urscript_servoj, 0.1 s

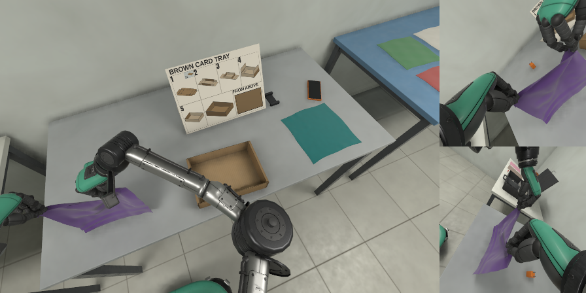R joints 76 41 -66 92 100 -68 -35, 506 -59 1058, 1 8 -100, 18 98 8, 0, tips 13 38 124, 21 45 124, 3 48 126, -13 47 122, -27 49 109. L joints 46 38 -36 117 37 -81 31, 524 119 1056, 15 -5 -99, -94 29 -16, 0, tips 15 -46 124, 22 -51 126, 4 -48 125, -13 -47 121, -28 -49 109. Torso joints 315. Base. Camera 220 -313 1601, 49 -15 -86, -35 -94 -4
servoj([1.3285, 0.7192, -1.1504, 1.6032, 1.7530, -1.1810, -0.6138]) # right
rq_move(255) # right
set_thumb([0.013, 0.038, 0.124]) # right
set_index([0.021, 0.045, 0.124]) # right
set_middle([0.003, 0.048, 0.126]) # right
set_ring([-0.013, 0.047, 0.122]) # right
set_little([-0.027, 0.049, 0.109]) # right
servoj([0.7948, 0.6674, -0.6213, 2.0395, 0.6523, -1.4222, 0.5328]) # left
rq_move(255) # left
set_thumb([0.015, -0.046, 0.124]) # left
set_index([0.022, -0.051, 0.126]) # left
set_middle([0.004, -0.048, 0.125]) # left
set_ring([-0.013, -0.047, 0.121]) # left
set_little([-0.028, -0.049, 0.109]) # left
set_torso([0.315])
set_base([0.000, 0.000, 0.0000])

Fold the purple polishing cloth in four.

servoj([1.3400, 0.7111, -1.1435, 1.5922, 1.7571, -1.1957, -0.6112]) # right
rq_move(254) # right
set_thumb([0.022, 0.080, 0.099]) # right
set_index([0.017, 0.023, 0.112]) # right
set_middle([0.006, 0.034, 0.118]) # right
set_ring([-0.013, 0.048, 0.122]) # right
servoj([0.8039, 0.6641, -0.6134, 2.0366, 0.6589, -1.4234, 0.5310]) # left
set_thumb([0.021, -0.086, 0.098]) # left
set_index([0.018, -0.025, 0.112]) # left
set_middle([0.006, -0.035, 0.118]) # left
set_ring([-0.013, -0.047, 0.122]) # left
set_base([0.000, 0.000, -0.0001])
